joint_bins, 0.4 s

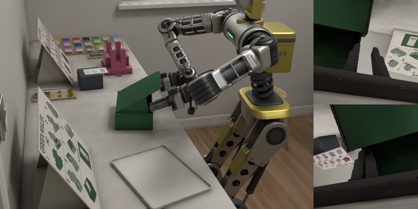R joints 79 27 -128 124 -11 -103 128, 449 -118 96, 96 -7 -26, 10 99 8, 2. L joints 77 36 -121 132 -11 -93 110, 426 105 107, 92 -7 -38, 9 100 3, 24. Torso joints 407. Base. Camera 553 1552 792, -9 -90 -42, -100 9 1

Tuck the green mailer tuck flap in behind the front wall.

128 128 128 128 128 128 128 1 171 159 120 139 185 181 80 56 128 128 128 128
